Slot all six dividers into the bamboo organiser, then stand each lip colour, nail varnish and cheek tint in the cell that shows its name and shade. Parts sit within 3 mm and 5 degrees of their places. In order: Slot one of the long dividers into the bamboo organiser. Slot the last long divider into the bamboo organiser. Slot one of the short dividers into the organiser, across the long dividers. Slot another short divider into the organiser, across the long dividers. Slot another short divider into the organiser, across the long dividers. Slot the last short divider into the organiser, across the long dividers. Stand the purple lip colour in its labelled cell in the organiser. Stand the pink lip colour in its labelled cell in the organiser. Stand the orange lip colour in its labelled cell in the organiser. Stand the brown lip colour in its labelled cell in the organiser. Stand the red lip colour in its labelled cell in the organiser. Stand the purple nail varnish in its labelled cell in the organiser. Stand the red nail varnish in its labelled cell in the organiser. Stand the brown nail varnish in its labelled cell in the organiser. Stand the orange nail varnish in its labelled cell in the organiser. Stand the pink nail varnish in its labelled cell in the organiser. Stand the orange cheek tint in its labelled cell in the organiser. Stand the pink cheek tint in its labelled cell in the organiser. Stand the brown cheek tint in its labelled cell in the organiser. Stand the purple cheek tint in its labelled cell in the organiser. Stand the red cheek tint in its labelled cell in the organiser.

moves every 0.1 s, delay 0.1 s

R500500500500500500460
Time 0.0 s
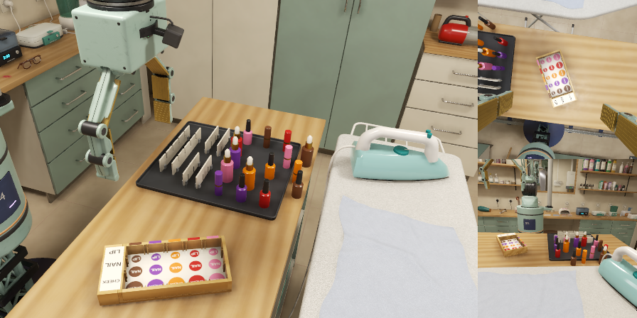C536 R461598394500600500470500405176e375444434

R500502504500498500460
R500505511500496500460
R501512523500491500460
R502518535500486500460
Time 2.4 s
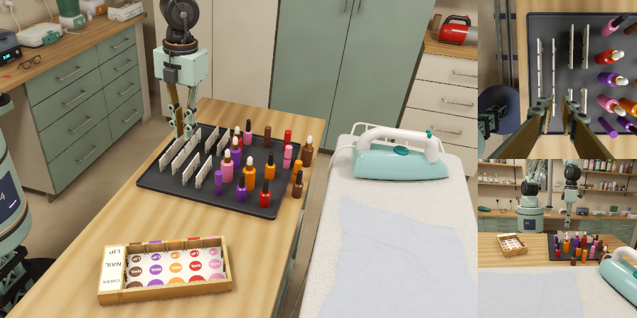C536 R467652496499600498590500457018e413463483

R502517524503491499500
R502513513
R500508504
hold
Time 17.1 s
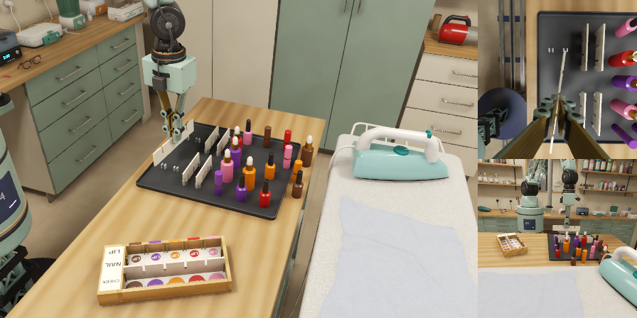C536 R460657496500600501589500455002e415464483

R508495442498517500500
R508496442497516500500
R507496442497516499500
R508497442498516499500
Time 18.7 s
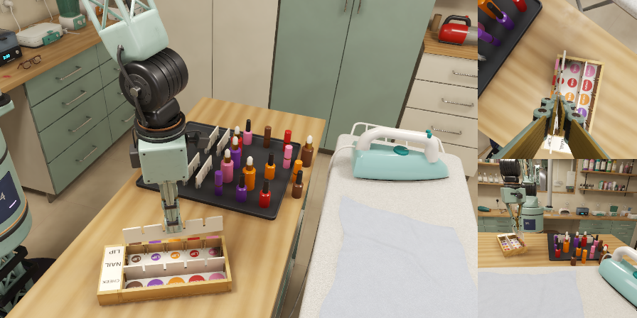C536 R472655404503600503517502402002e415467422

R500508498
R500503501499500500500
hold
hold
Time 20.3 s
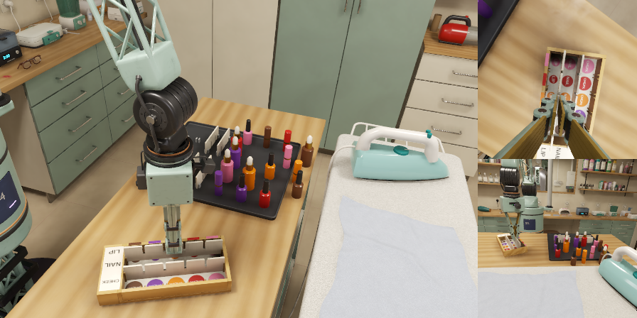C536 R472667401498600500515500401002e425475419

R500506500
R500503500
hold
hold
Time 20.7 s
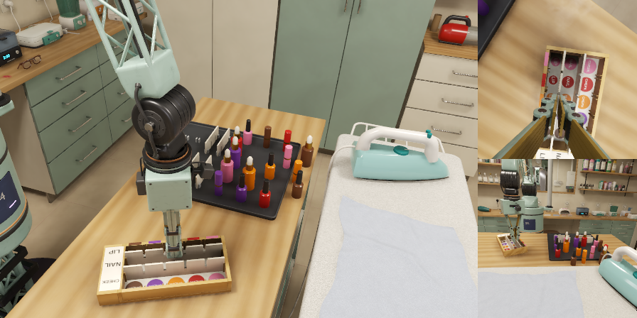C536 R472669401500600500515500401002e427477419

hold
hold
hold
R500501500500500500510
R500501500500500500508
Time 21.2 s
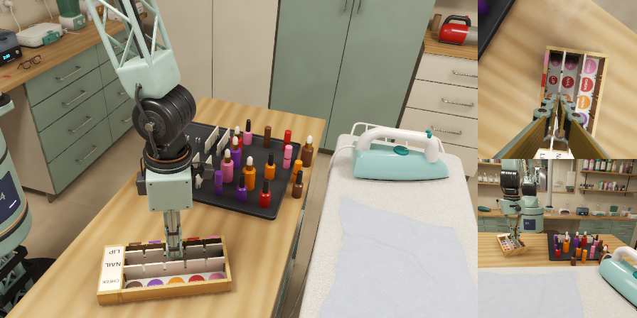C536 R472669401500600500515500401002e427477419

hold
hold
hold
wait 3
R500493500
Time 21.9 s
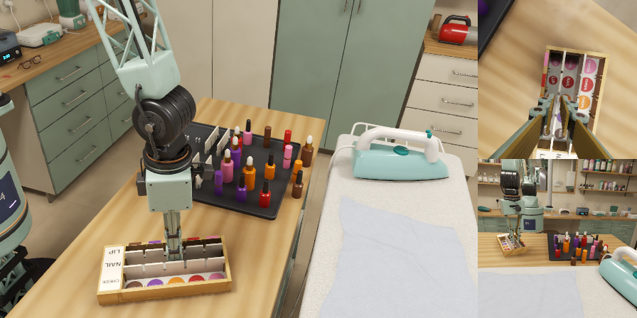C536 R472670401500600500515500401014e427477419

R500484500
R500471502500496500500
R501462505500492500504
R502456515500487500500
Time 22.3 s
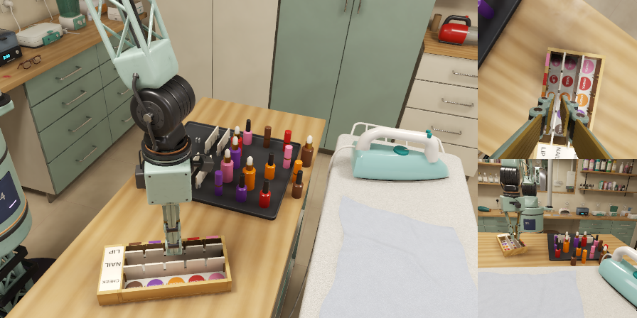C536 R472663401500600500517500402014e423473420

R504458527500483501500
R506471540501481501500
R507484548501481501500
R507495552501481501500
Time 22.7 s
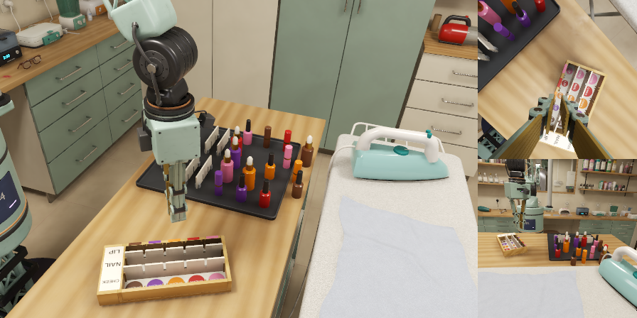C536 R474647412500600499539499408015e412463431

R507501555501481500500
R507508555501481500500
R507511554502481500500
R507512553502482500500
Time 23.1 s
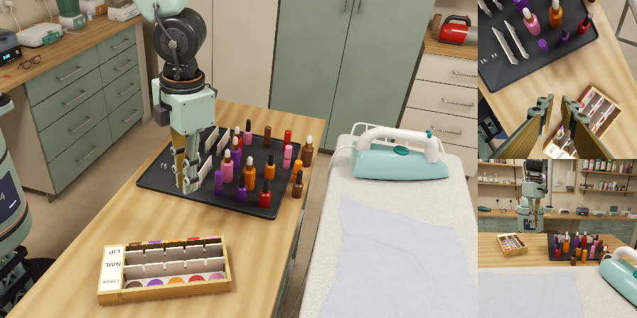C536 R477646434500600498563499422018e414462445

R506512553502482500500
R506513554502481500500
R507514554502481500500
R507513553502481500500
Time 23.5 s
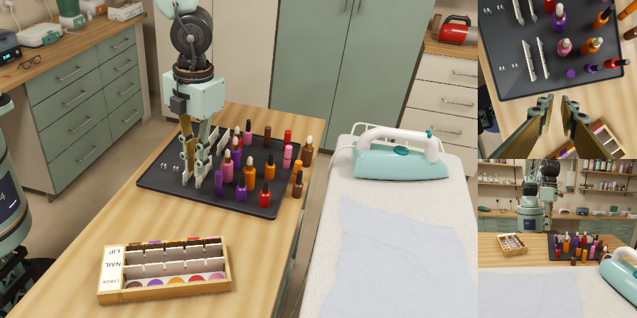C536 R480651456500600498581499442018e419465458

R506513550502482500500
R505513543502485500500
R504512533502489500500
R502511520503494499500
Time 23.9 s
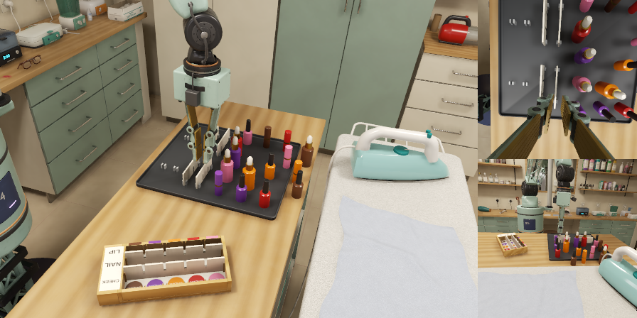C536 R482656475499600498593500462018e424469471

R501510509
R500506503
R501502501501500500500
hold
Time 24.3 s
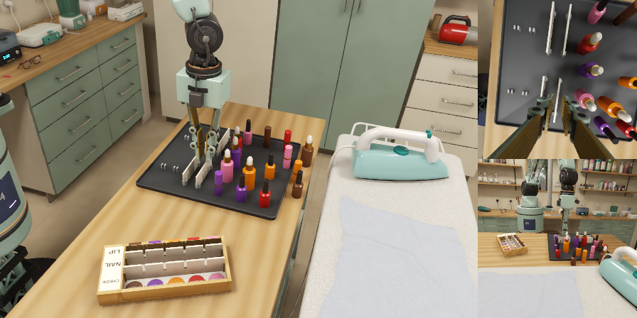C536 R483660482500600500595500469018e427472474

R500500500
R500501500
R499505500
R499509500
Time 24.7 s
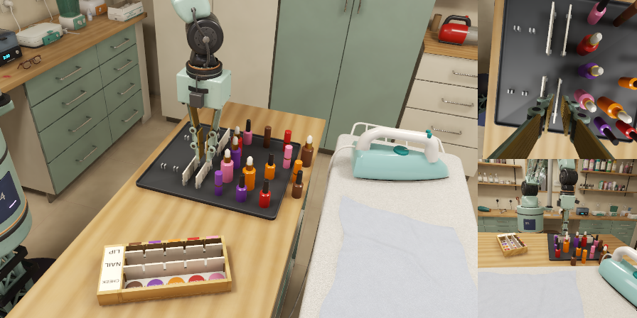C536 R483660482500600500595500470018e427472474

R500515500
R500519500
R500518500
R500513500
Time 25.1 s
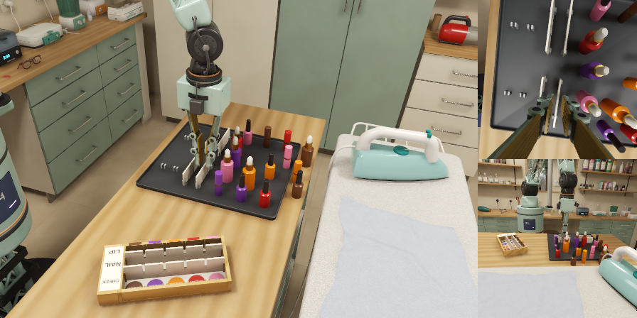C536 R483665482500600500595500470018e431476474

R500507500
R500504500
hold
R500500500500500500482
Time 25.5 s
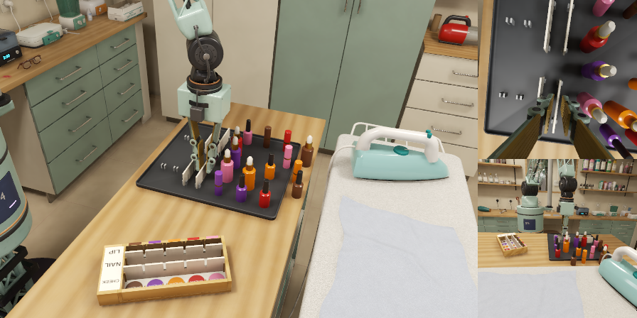C536 R483670482500600500595500470018e434478475

hold
hold
hold
hold
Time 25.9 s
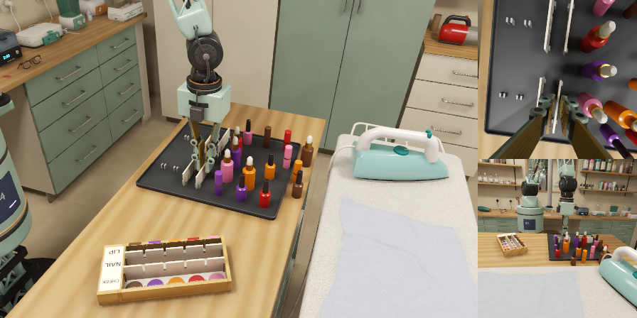C536 R483670482500600500595500470013e434478475

hold
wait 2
R500493500
R499485499
R497478491
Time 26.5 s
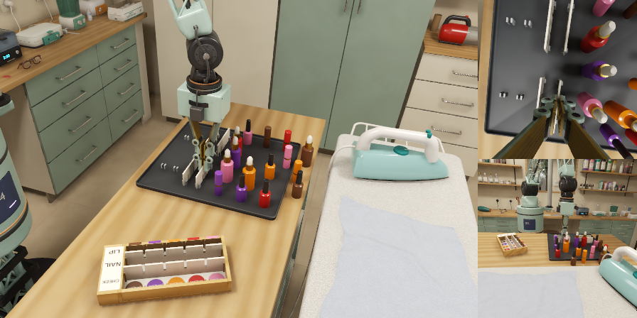C536 R483669482500600500595500470002e433478475

R494477480500498500500
R490481464501496501500
R487487453501495501500
R486492448501494501500
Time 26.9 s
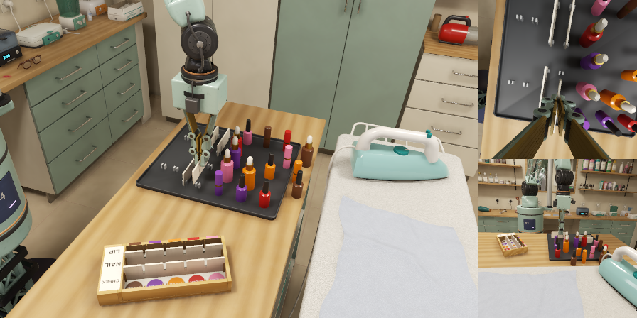C536 R481661477500600500596500472002e426471468

R484493448500492501500
R485493448500491500500
R485494448500491501500
R485494448499491501500
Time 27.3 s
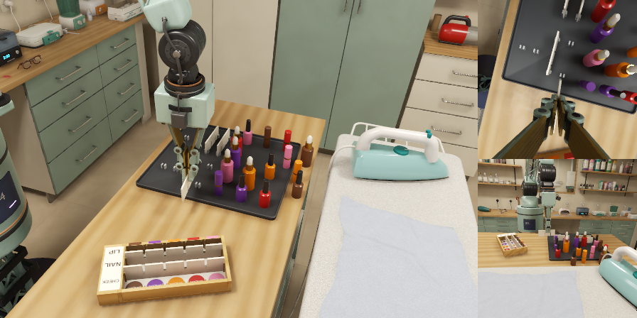C536 R475657455500600503598500482002e421466452

R484495448499490501500
R484494448499490500500
R485494447499490500500
R485495447499491501500
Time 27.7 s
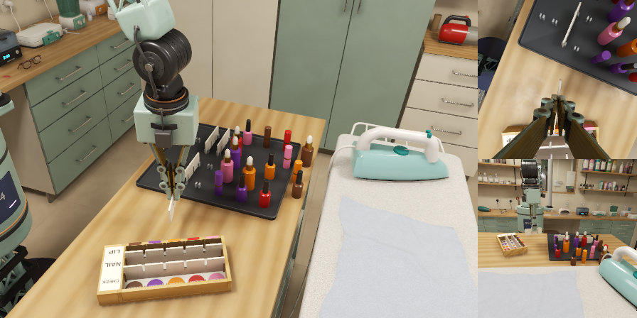C536 R467654430500600506600500497002e416464437

R486496448499492501500
R486496449499493501500
R486496451499493501500
R488498457500495501500
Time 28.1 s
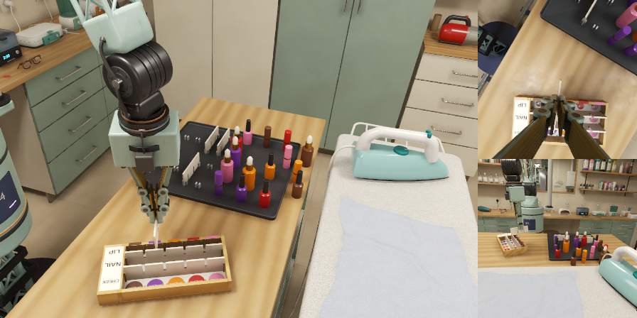C536 R461652409500600507600500510002e410463423

R490501466500497501500
R494504479
R497507491498499501500
R500505497
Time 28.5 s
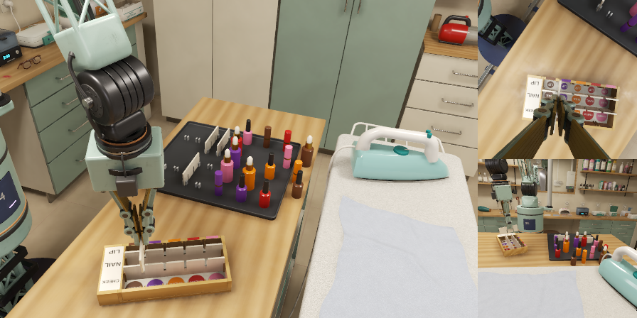C536 R457651395499600509599499515002e407464413

R501502500
hold
R500500500
hold
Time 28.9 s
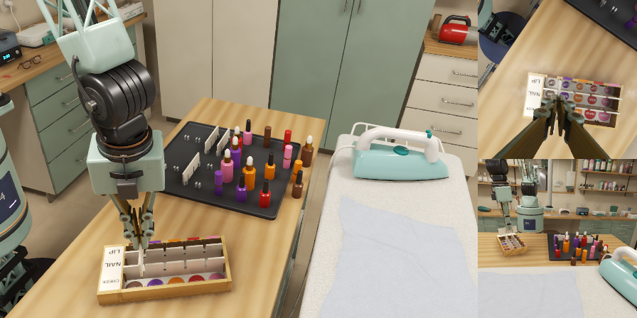C536 R457653393498600507599501515002e408465413

R500503499
R501507499
R501511499
R500514500
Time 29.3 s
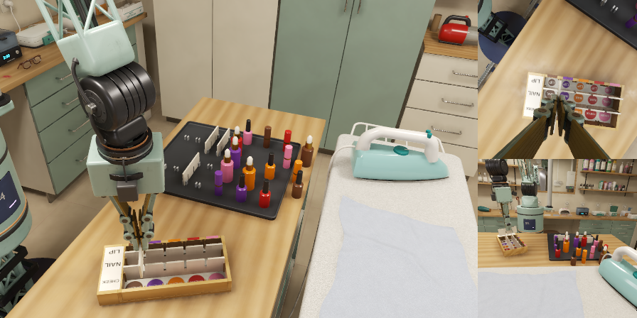C536 R457654393498600508599501515002e409466413

R500515500
R500514500
R500508499
R500504498499500499500
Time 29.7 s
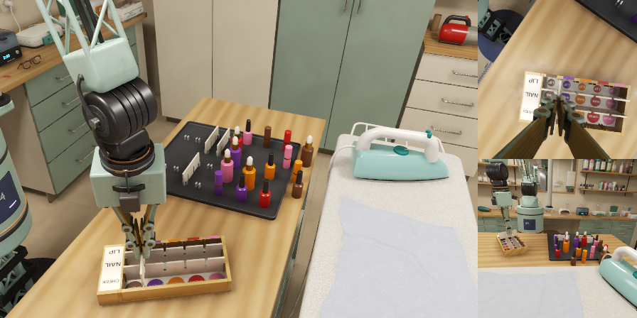C536 R457660393498600508599501515002e413469410

R499504499495500499500
R500507502492500498500
R500511503493500499500
R500513502
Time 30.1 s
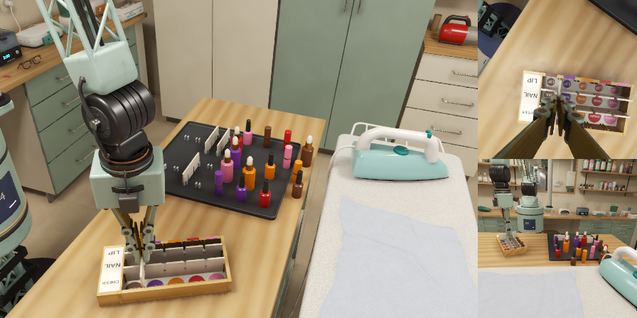C536 R456663393500600502599500515003e415470412

R501513501
R500510501
R500505500
R500503500
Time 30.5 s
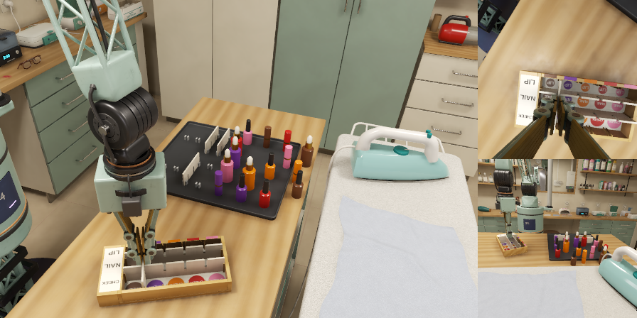C536 R457668393500600499599500515002e419473412

hold
hold
R500501500500500500510
R500501500500500500508
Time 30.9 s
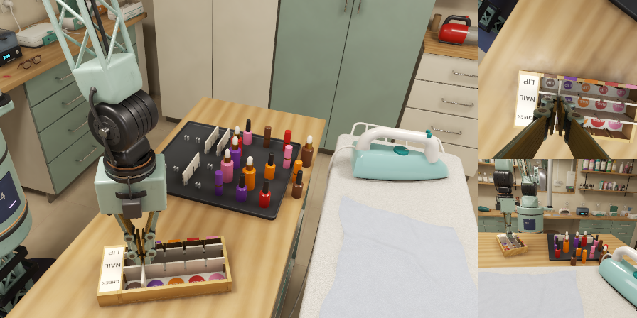C536 R457668393500600499599500515002e419473412

hold
hold
hold
hold
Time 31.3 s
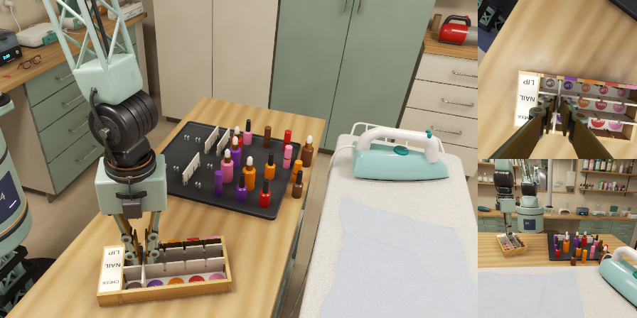C536 R457669393500600499599500515014e419473412

hold
hold
R500492500
R500483502
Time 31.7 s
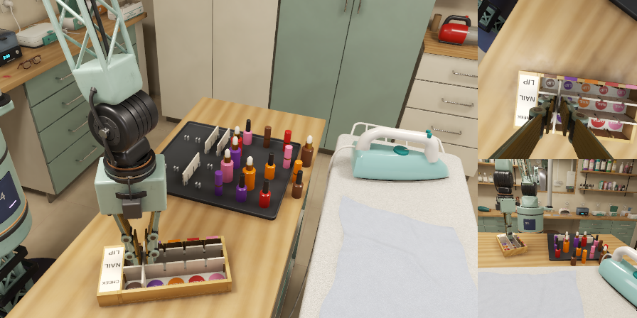C536 R457669393500600499599500515014e419473412

R502472510500501500500
R505468521500502500504
R508473537500503500500
R510483548500503500500
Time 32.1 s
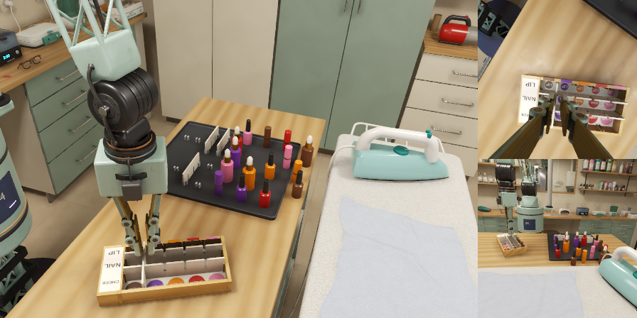C536 R458658398500600499599500514015e413466418

R512492555501504500500
R513495557501505500500
R513498557502506500500
R513500557502506500500
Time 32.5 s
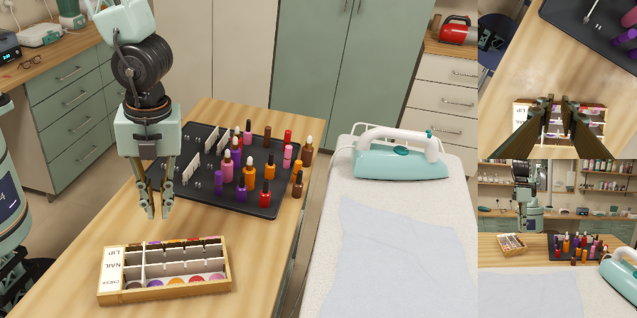C536 R462653416500600498600500509018e412462434

R513501557502506500500
R513501558502506500500
R513502557503507500500
R512503557503507500500
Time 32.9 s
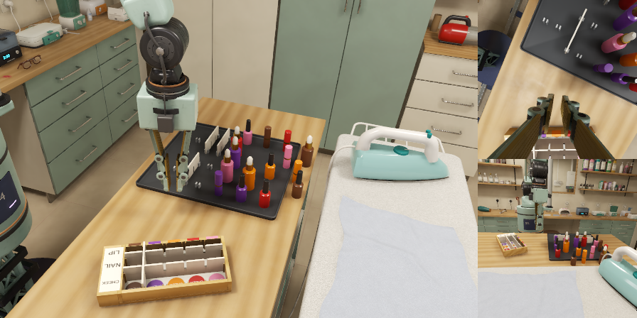C536 R468653443500600497600500499018e416463450

R512504557503507499500
R513504558502507499500
R513503558502507500500
R513503558503507500500
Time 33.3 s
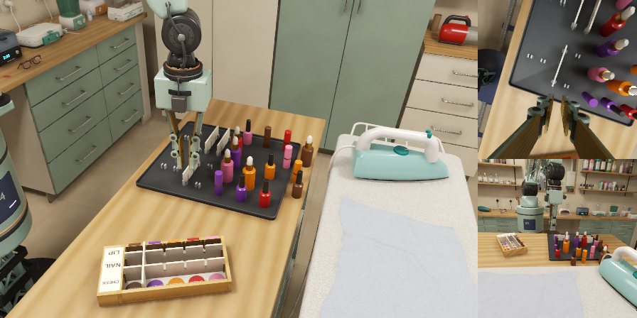C536 R473654467500600498599500488018e419465465

R513503557503506499500
R513504557502506499500
R513505557502506500500
R513505557503505500500
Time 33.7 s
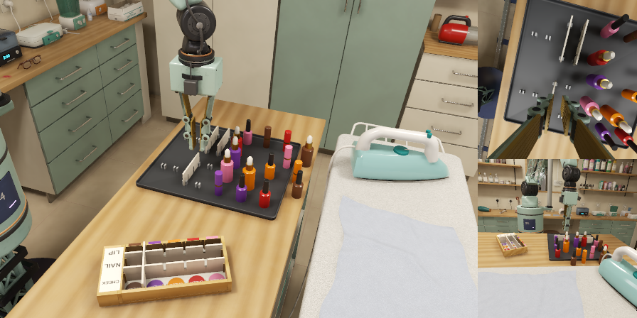C536 R479655491500600498598500479018e421468480

R513505556503504499500
R512505555502504499500
R510505548502504499500
R508506539
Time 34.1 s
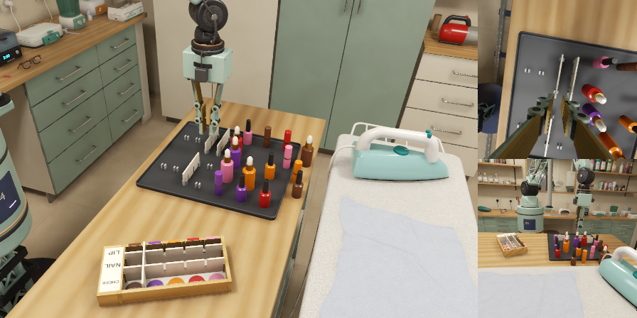C536 R484657514500600498596500472018e423473494

R506508524
R504508512
R502506504
hold
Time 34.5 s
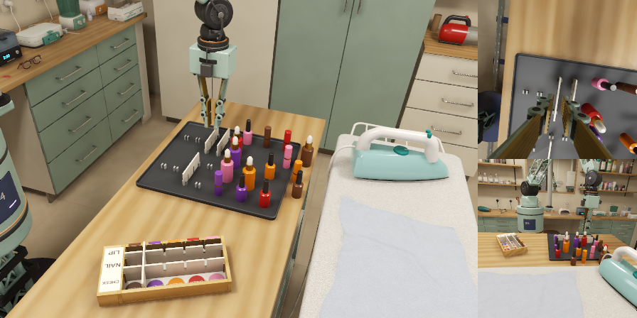C536 R486659525500600498595500470018e425477501

hold
hold
R500504499
R500509499500501500500
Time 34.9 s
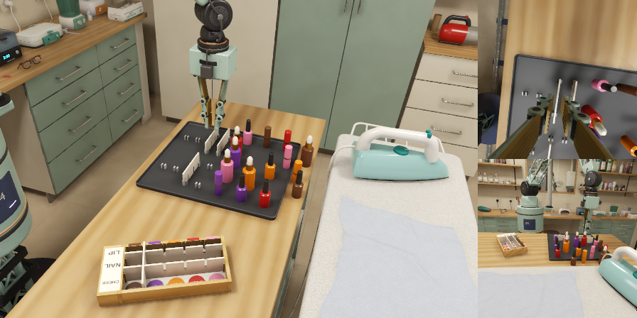C536 R487660526500600500595500470018e426477501

R500515500
R500518500
R500517500
R500513500
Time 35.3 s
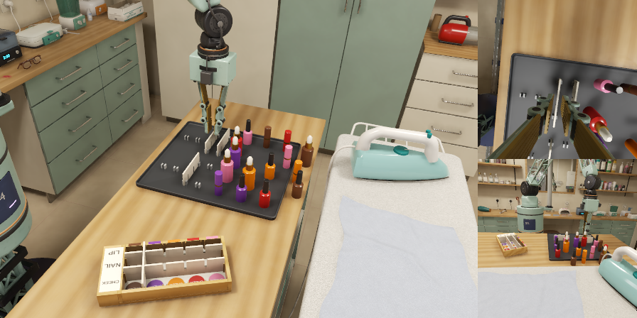C536 R487666526500600500595500469018e429481502

R500507500
R500503500
hold
hold
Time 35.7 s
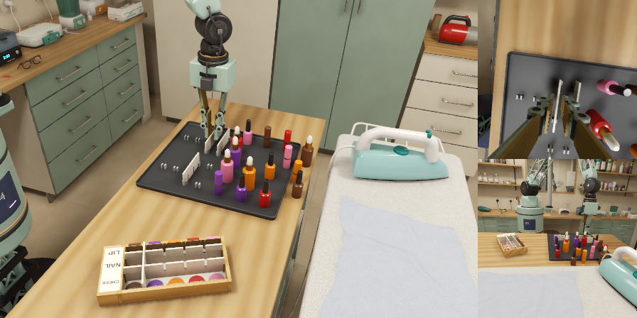C536 R487669526500600500595500469018e431483503

R500500500500500500482
hold
hold
hold
hold
